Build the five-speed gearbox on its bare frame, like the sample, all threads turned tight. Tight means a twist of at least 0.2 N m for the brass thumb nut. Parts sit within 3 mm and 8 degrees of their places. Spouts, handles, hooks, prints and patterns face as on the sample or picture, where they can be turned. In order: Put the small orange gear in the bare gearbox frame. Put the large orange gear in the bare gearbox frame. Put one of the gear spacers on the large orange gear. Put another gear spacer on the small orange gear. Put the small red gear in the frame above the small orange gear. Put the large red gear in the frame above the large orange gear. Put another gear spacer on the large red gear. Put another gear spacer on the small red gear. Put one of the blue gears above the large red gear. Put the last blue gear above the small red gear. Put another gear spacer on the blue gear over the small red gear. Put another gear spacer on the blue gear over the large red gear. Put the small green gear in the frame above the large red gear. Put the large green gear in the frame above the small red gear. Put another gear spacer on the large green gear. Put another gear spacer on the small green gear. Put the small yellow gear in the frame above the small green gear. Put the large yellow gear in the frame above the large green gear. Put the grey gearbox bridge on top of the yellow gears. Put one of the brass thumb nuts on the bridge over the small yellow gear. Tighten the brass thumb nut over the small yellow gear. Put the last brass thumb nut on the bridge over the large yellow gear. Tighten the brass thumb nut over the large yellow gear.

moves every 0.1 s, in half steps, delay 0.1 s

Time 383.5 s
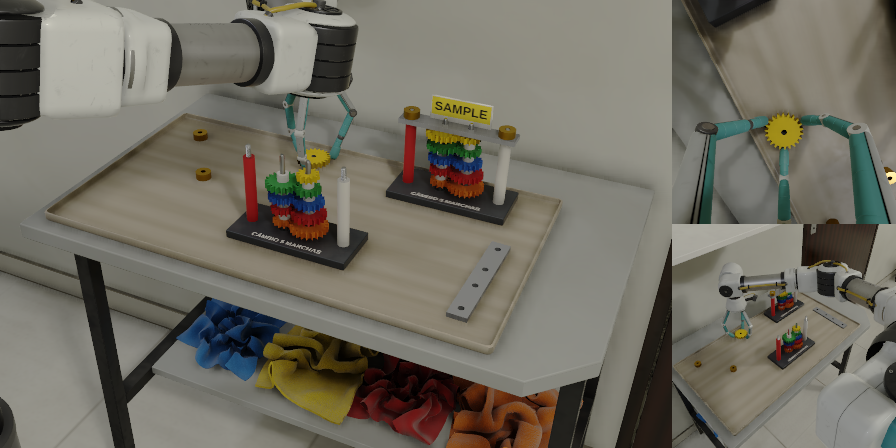C533 R490678579500600500402500479056t500467700i530518700m470518699e491591487

Rt500505499i493496499m507496499
Rt500509498i487493497m512493497
Rt500512497i485492496m515492496
hold
Rt500508498i485493496
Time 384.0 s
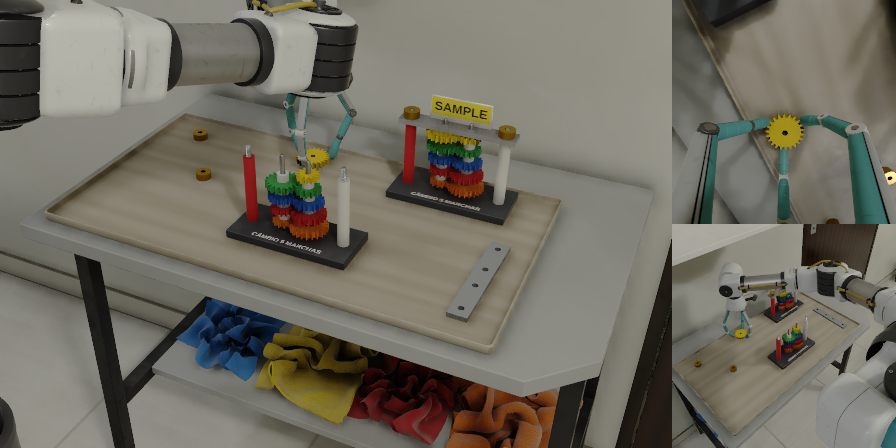C533 R490677579500600500402500479052t500470699i529516699m471516699e491591487

Rm515493497
hold
Rm515494497
hold
R498494499
R498484499i486495497
R497470497
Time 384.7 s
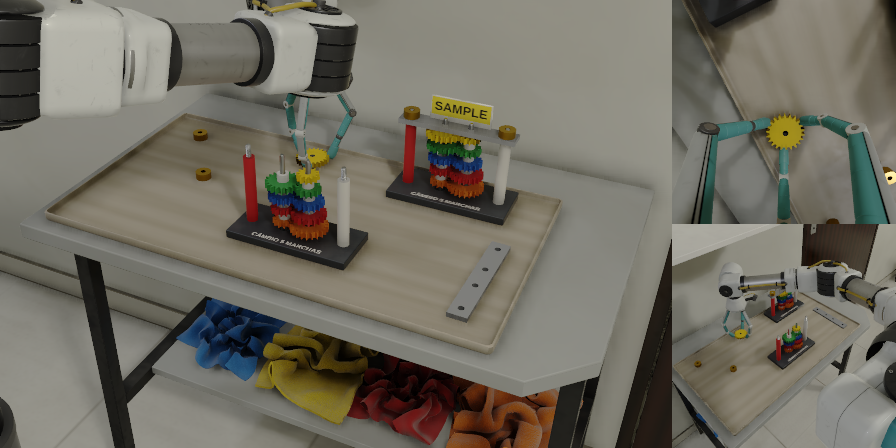C533 R490677579500600500402500479051t500471699i529516699m471516699e491591487

R494448485e519474487
R492432468i485494497m515495497
R488426437500498500500
R485428408
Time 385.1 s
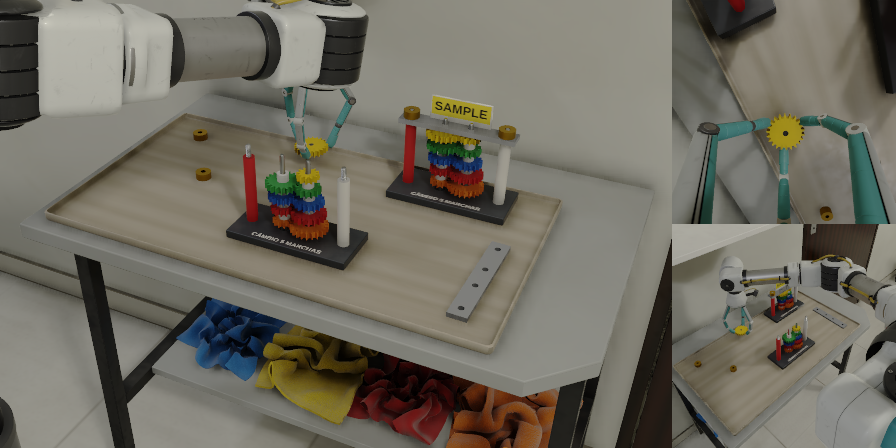C533 R489669576500600500402500479051t500471698i529517699m471517699e494588485

R484434385
R488438375
R492432375497498501500t500506499i485495496m516495496e559472395
R495426378e552464397
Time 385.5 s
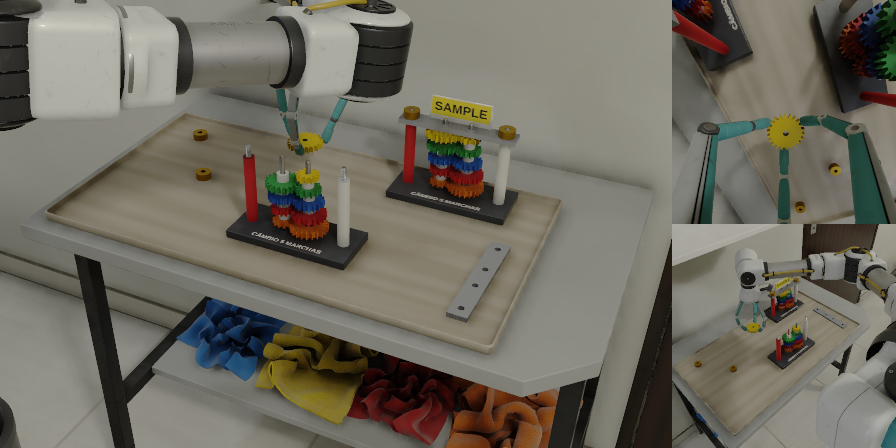C533 R487659558500600501402501478051t500471698i529517699m471517699e505584470

R495416384e546456404
R493408392497498501500e537458409
R489404397e531456415
R483404401e525460420
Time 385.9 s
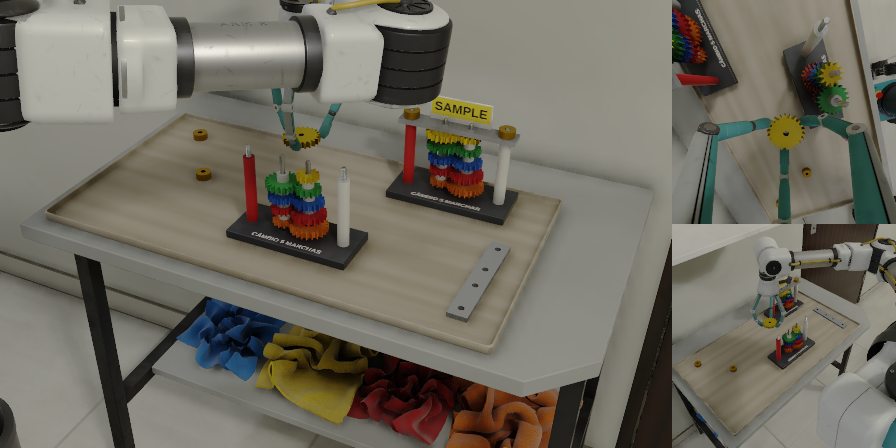C533 R487646540500600501403500477051t500471698i529517699m472517699e513578453

R474420404498498499500
R468444413t500505499i484496496
R470480433
R474512451497498501500
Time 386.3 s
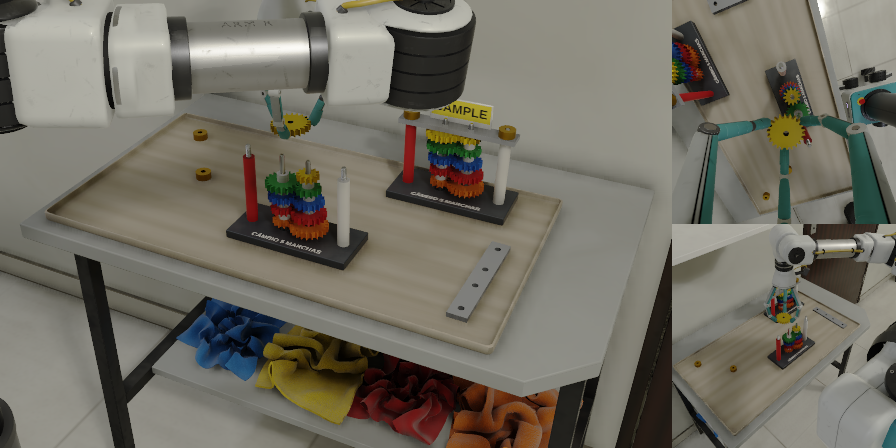C533 R483634524501600501403501476051t500471698i529517699m471517699e517572441

R483530471
R491532484
R496522494
R496514499
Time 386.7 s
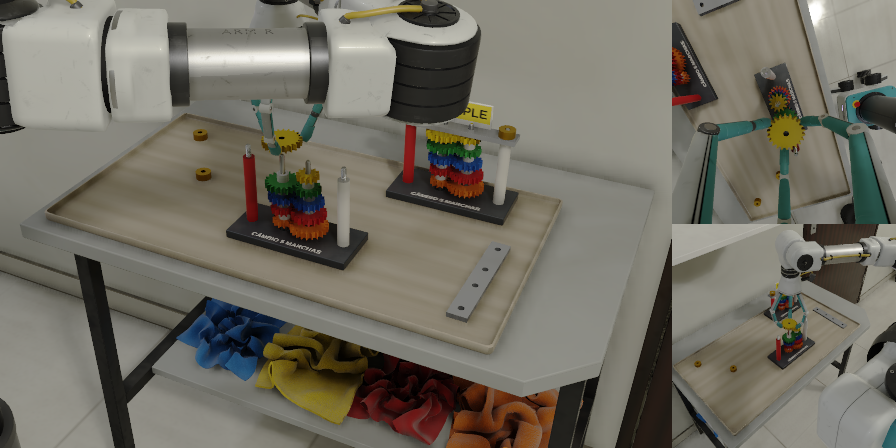C533 R481638519500600500403500476051t500471698i529517699m471517699e517573436

hold
hold
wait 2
R497504501
R497510501t500504500i484496497m516496497
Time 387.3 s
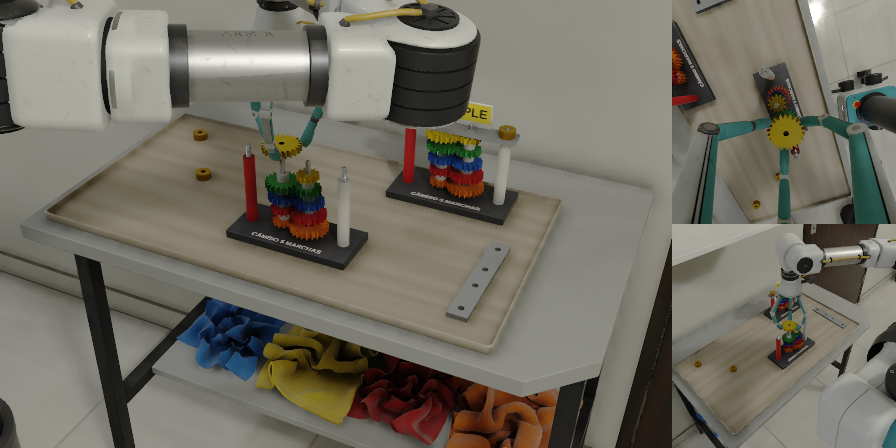C533 R481640519500600500403500475051t500471698i529517699m471517699e517574436

R497516501
R496518499
R496520499i483496497m516496496
R496522499
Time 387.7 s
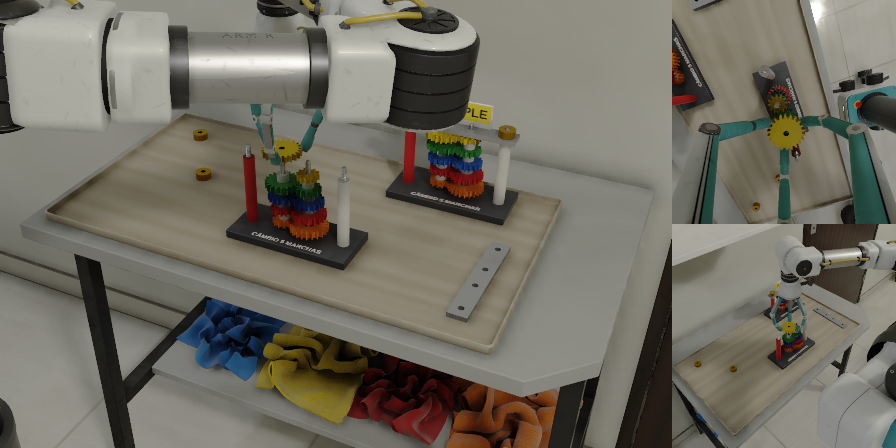C533 R481642520500600500403500475051t500471699i529518699m471518699e517575436

R498522499
R498518499t500503499
hold
hold
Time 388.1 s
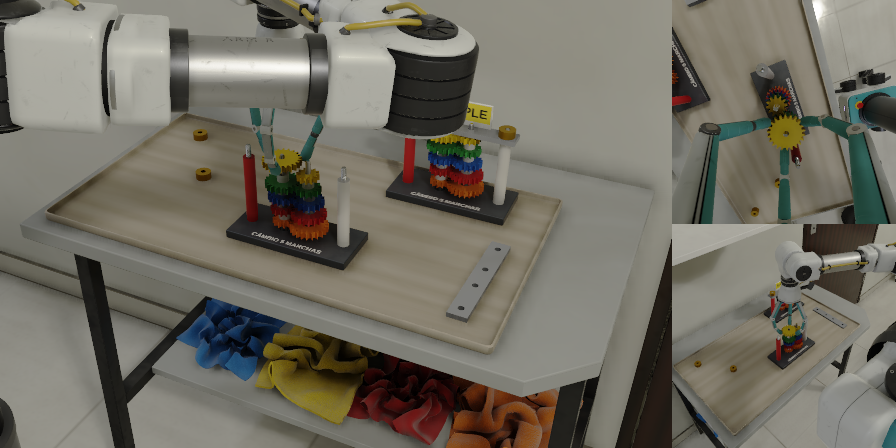C533 R481646519500600500403500475051t500471699i529518699m471518699e517577436

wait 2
R498500499
R497504501
R496506501
R496508501
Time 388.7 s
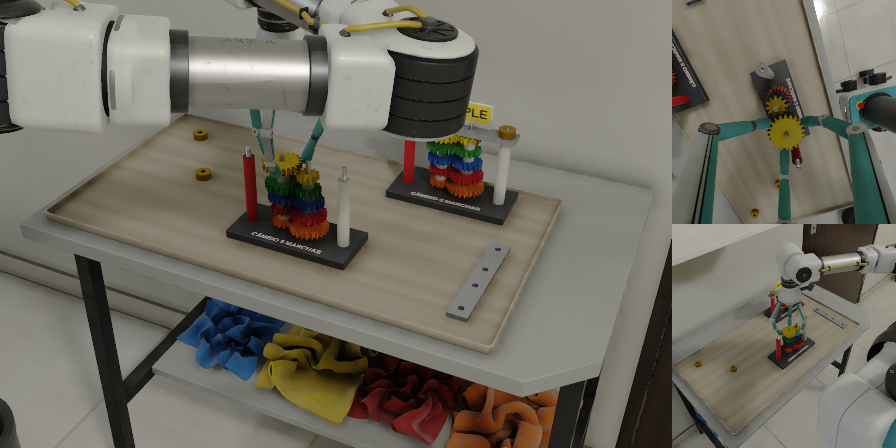C533 R481647520500600500403500475052t500471699i529518699m471518699e517578436

R496510499
R498510499
R498508499
hold
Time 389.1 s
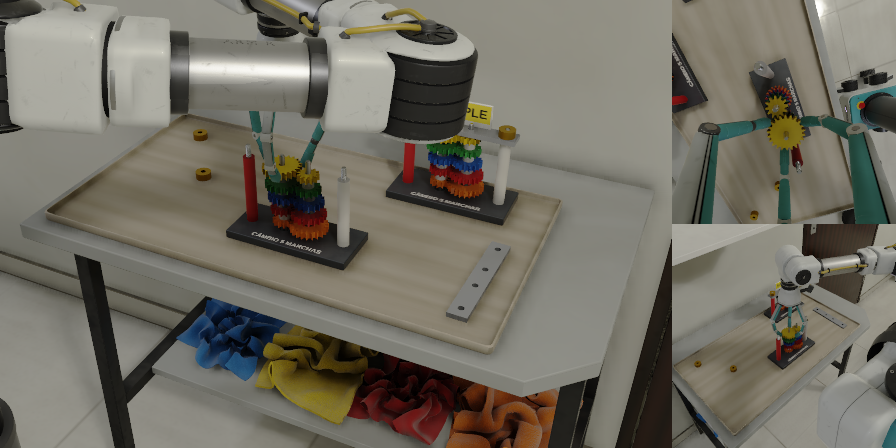C533 R480649520500600500403500475052t500471699i529518699m471518699e517578436

hold
hold
Rt500502500i492498499m508498499
R496496499t500501500i500500501m500500501
R496486499t500499500i501500500m499500500
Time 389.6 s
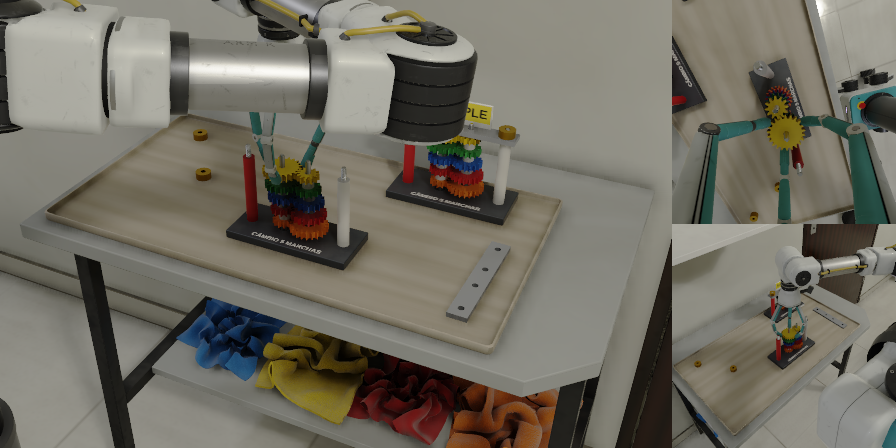C533 R481649520500600500403500475053t500471699i529518699m471518699e517579436

R498472499t500498500i501501500m499501500
R498446499t500497500i501501499m499501499e502474494
R498426499t500497500i502501500m498501500e503464497
R496424499t500491500i506503500m494503500
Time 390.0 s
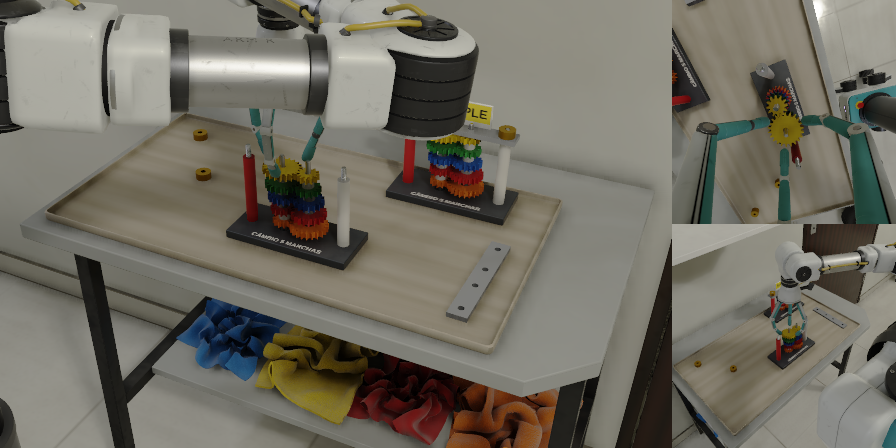C533 R481644520500600500403500475057t500468699i531519699m469519699e517577436

R496440499t500491500i505502500m495502500
R496464499500500500500i503501500m497501500
hold
hold
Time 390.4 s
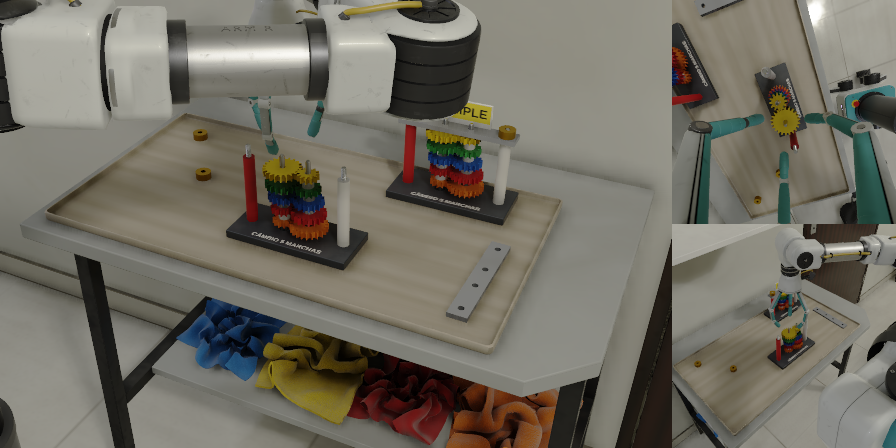C533 R480636520500600500403500475070t500459699i536521700m464521699e517572436

R498496499
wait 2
Rt500497501i502501501m498501501
Rt500483503i514508503m486508503
Rt500469503i530517503m470517503
Rt500457500i539522499m461522499
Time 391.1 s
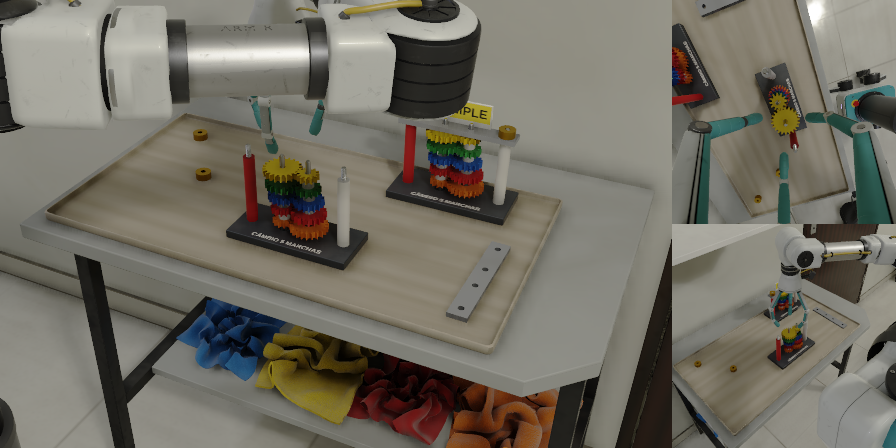C533 R481635520500600500403500476082t500452701i541524701m459524701e517572436

Rt500468498i531518497m468518497
Rt500479497m483510497
hold
hold
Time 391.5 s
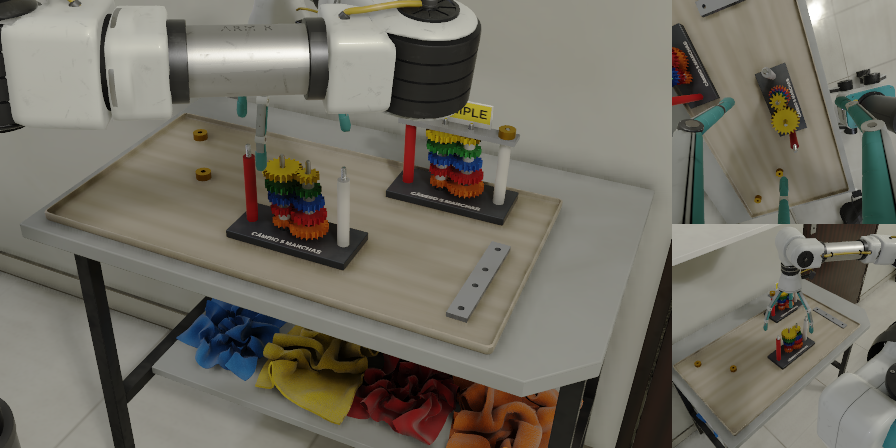C533 R481635520500600500403500476175t500407700i582547700m417547700e517572436

hold
R508504496500504500500t500506500i496497500m504497500
R520510490500506500500t500511500i491495500m509495500
R543524481500514500500t500512500i491495500m509495500
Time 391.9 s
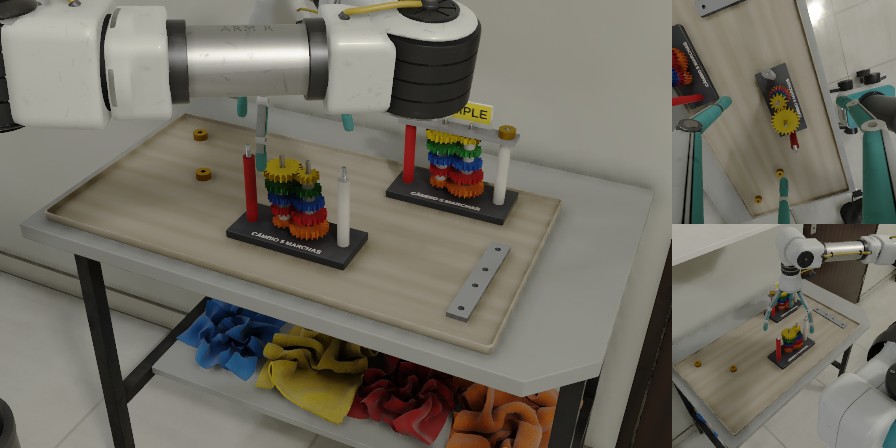C533 R481636519500600500403500476171t500408700i580546700m420546700e517572436

R562536475501520498500t500511500i491495499m509495499
R576546469501524498500t500511500i492495499m509495499
R582552465500526500500t500511500i491495500m509495500
R584552463500526500500t500511500i490494500m510494500
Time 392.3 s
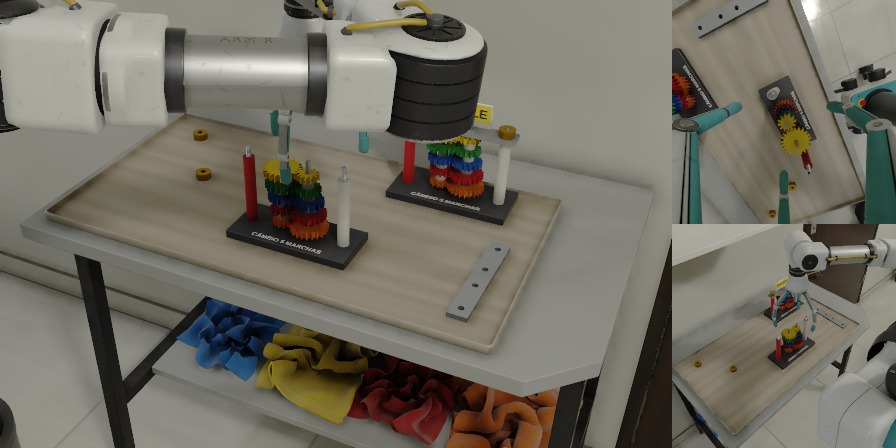C533 R491642515500600500401500487141t500424700i567539700m433539699e518574429

R586552464500526500500t500511500i490494500m511494500
R586552464501526498500t500511500i490494500m510494500
R586552464501528498500t500511500i490494500m510494500
R584554463501528498500t500511500i490494500m511494500e497504454
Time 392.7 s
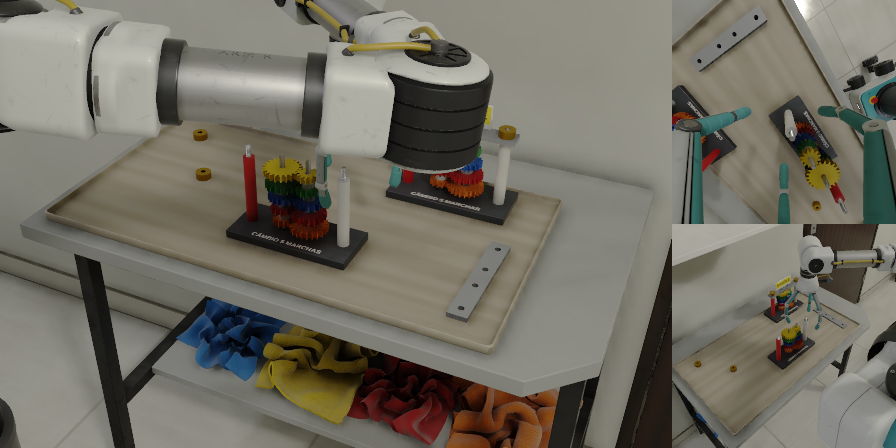C533 R506651510500600500400500502111t500439700i554531700m446531699e518577419

R586552464501528498500t500512500i490494500m510494500
R586552464501526498500t500512500i490494500m510494500
R586552464500526500500t500512492i490494497m510494494
R587552462501526498500t500512481i490494487m510494486
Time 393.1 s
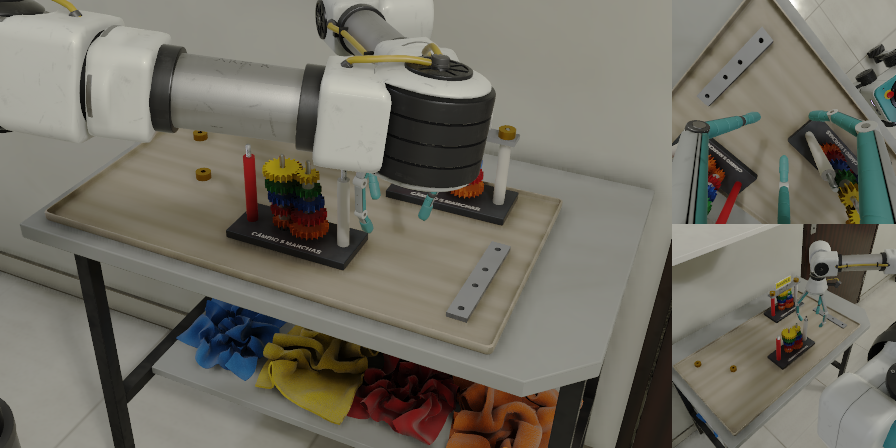C533 R520660504500600500402500517080t500455699i541524700m459523699e517578413

R586552464501528498500t500512472i490494478m510494476
R584552463501528498500t500504487i494497482m504498487
R584550463500528500500t500503489i497499487m503499487
R581548466500524500500t500501499i499500501m501500500
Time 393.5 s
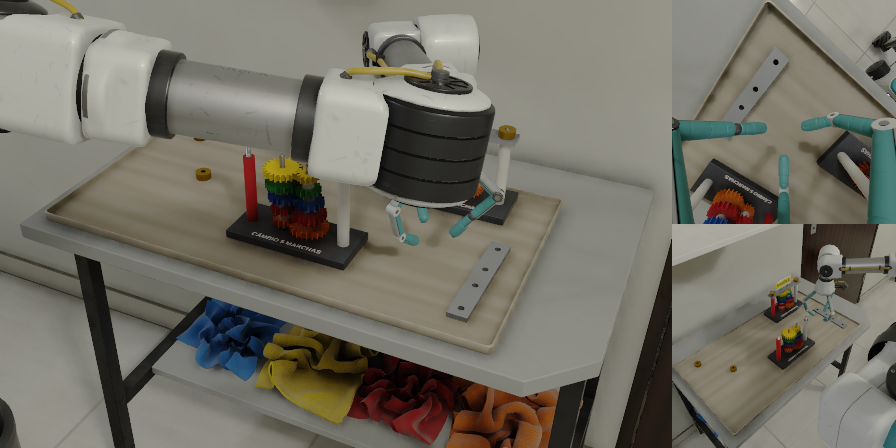C533 R535669498500600500405500532054t500467675i529516677m471517678e516579409

R574544468501522498500t500505496i496498501m505497498
R557534475501518498500t500501500i499499499m500499500
R540524482501514498500t500502498i496498495m503498496
R523512489t500504498i494497495m505497496
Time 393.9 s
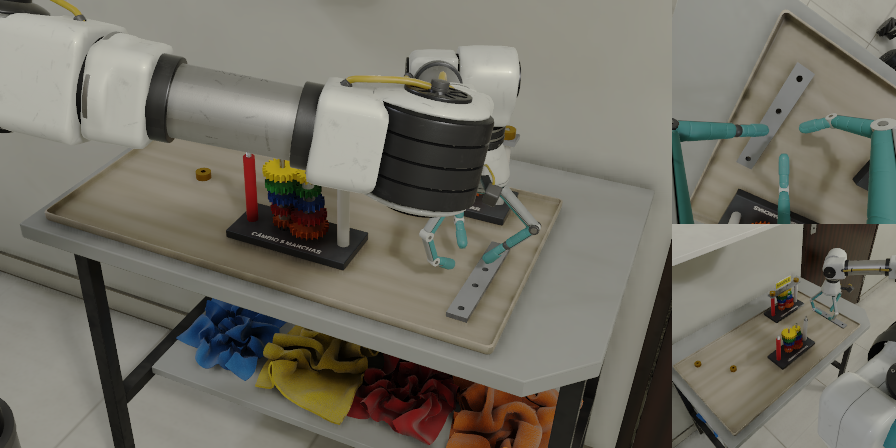C533 R547676493500600500410499544046t500471671i526515676m474515675e516581408

R513506494t500506498i493496497m507496497
R505502498501502498500t500497500i504502500m497502500
Rt500494500i506503497m495503498
hold
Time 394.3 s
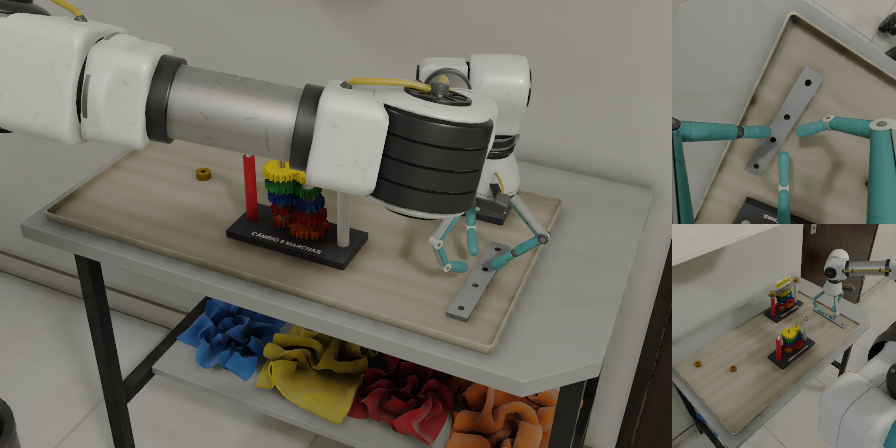C533 R549678492500600501411500546042t500472669i523514672m477513672e516582408

R498496499
Rm499501499
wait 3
R496496499
hold
hold
R498496499
hold
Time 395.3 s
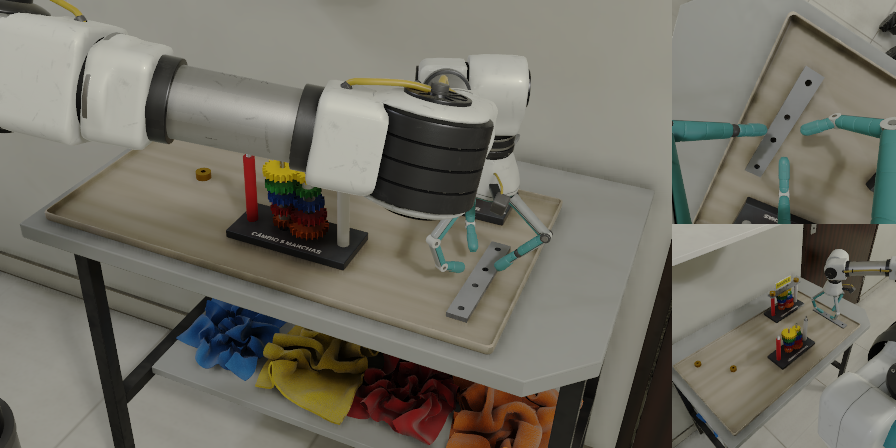C533 R549678492500600501411500546049t500469669i527515669m473516669e516582408

hold
R496504499e502496507
R496512499
R496524499498500499500
R498532499
R498532499
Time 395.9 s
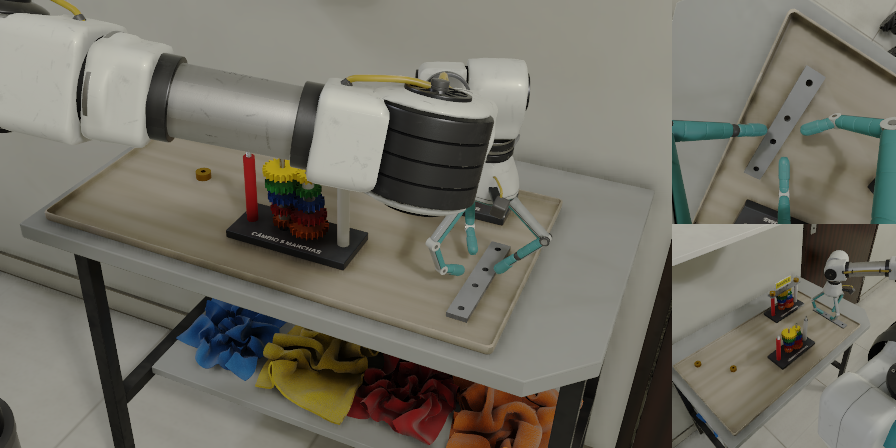C533 R549680492500600500411500546049t500469669i527515669m473516669e516581409

R498522499500500500500
R496512499
hold
hold
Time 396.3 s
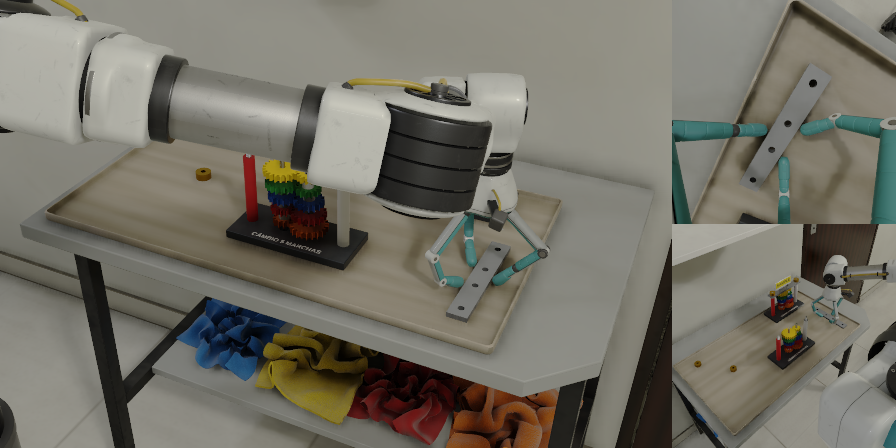C533 R549685492500600500411500546049t500469669i527515669m473516669e516583410

hold
hold
Rt500505498i496498498m504497498
hold
Rt500504499
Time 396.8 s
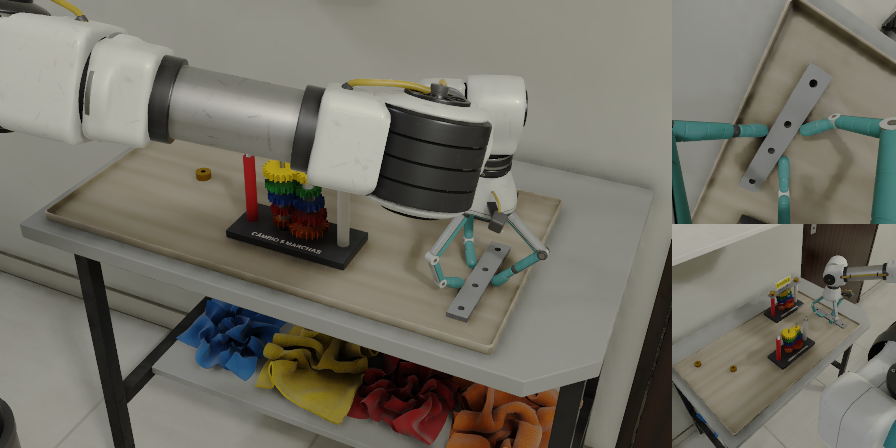C533 R549685492500600500411500546044t500472668i525514668m475514668e516583410

Rt500500501i496497500m504498500
Ri496497500m504498500
R498500499i496497500m504498500
Rt500501499i496497500m504497500
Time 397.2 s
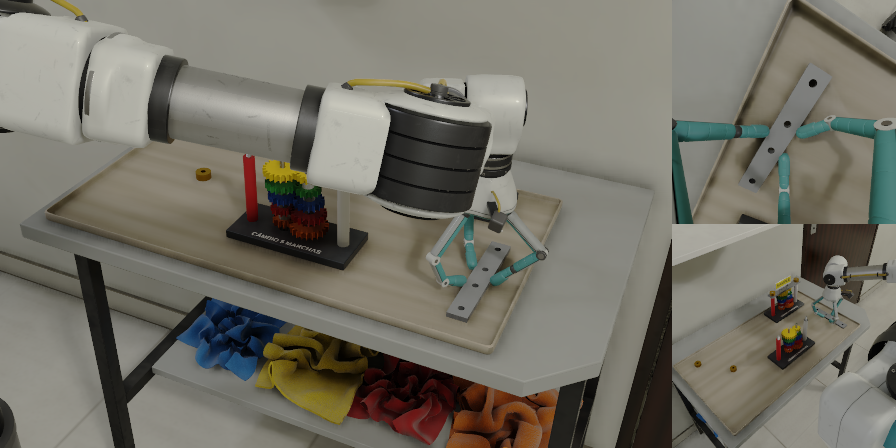C533 R549685492500600500411500546038t500472668i520512668m479512667e516583410

R498502499t500501499i496497500m504497500
Ri495497500m504497500
Ri500500499m504497500
R498502499t500501500m504497500
Rt500502499i498498499m501499499
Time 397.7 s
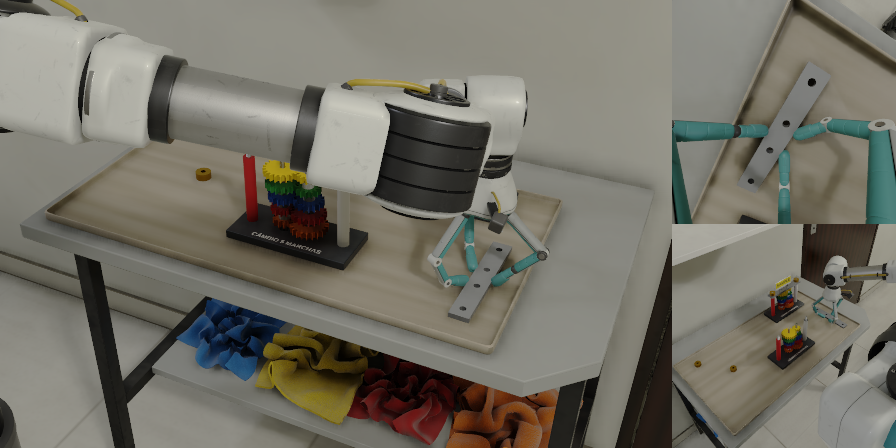C533 R549685492500600500411500546033t500471668i517511668m483510668e516583410

Rt500505498i494496498m503497498
Rt500508497i492494497m506495496
R496500499t500508496i492494496m507494496
R496502499
